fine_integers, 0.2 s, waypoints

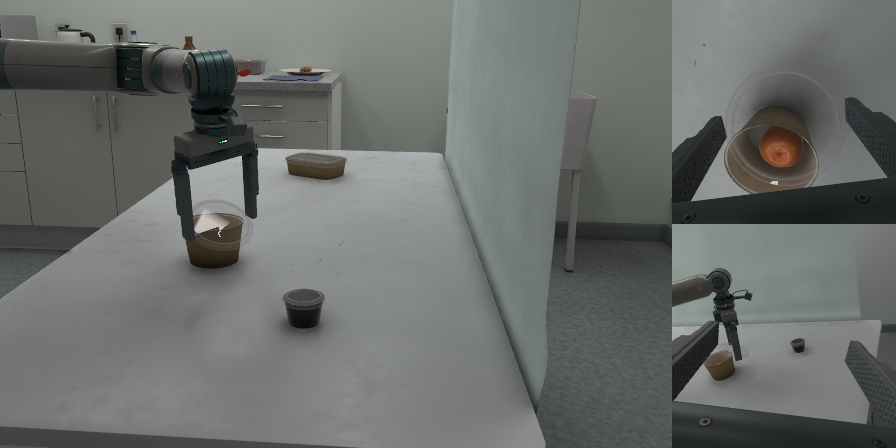R 546 -30 331, 46 89 -7, 82 -45 -36, 128. L 581 553 99, -10 11 -99, -10 -99 -11, 120. Camera 1455 -160 435, -62 73 -29, 76 65 1
54571,-3047,33124,-16885,-6416,-12510,12800,58093,55270,9898,-30237,1408,1600,12004

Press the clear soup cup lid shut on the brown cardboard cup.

54542,-3083,33111,-16879,-6412,-12522,12800,55844,56407,11235,-29999,-2989,-1420,11801
